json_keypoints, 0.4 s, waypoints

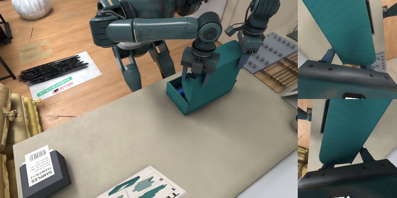R 513 -92 195, 0 0 -100, 80 60 0, 65. L 512 132 194, 0 0 -100, -81 59 0, 65. Base. Camera 819 -449 666, -53 29 -80, 50 87 -1
{"right": {"points": [512.9, -91.5, 314.6, 479.1, -117.1, 194.6, 547.2, -65.9, 194.7]}, "left": {"points": [512.5, 131.9, 314.4, 478.2, 157.5, 194.5, 546.7, 107.2, 194.3]}, "base": [0.0, 0.0, 0.000]}

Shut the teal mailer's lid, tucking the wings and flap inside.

{"right": {"points": [479.5, -91.3, 288.8, 445.6, -116.2, 168.6, 513.8, -65.3, 168.9]}, "left": {"points": [479.1, 130.3, 288.9, 445.7, 154.9, 169.0, 512.2, 106.3, 168.9]}, "base": [-0.1, 0.2, 0.001]}
